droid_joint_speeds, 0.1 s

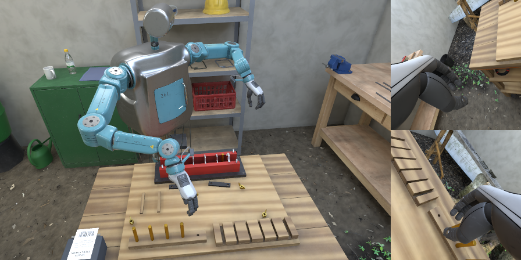R joints 74 54 -81 89 45 -64 65, 576 -357 994, -1 0 -100, 94 -35 -1, 28, tips 15 25 124, 21 68 125, 4 68 125. L joints 48 80 -51 131 52 -66 54, 421 331 1056, 0 0 -100, -100 0 0, 23, tips 15 -28 124, 22 -66 125, 5 -66 125. Torso joints 395. Base. Camera 1002 -763 1716, -57 60 -56, 74 67 -3

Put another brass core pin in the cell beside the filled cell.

[-0.03, 0.03, 0.08, -0.64, 0.37, 0.42, -0.72, 0.71, 0.000, 0.000, 0.000, 0.000, 0.000, 0.000, 0.000, 0.000, 0.000, 0.00, 0.00, 0.00, -0.01, 0.00, 0.00, 0.00, 0.75, 0.000, 0.000, 0.000, 0.000, 0.000, 0.000, 0.000, 0.000, 0.000, 0.000, 0.000, 0.000, 0.00]
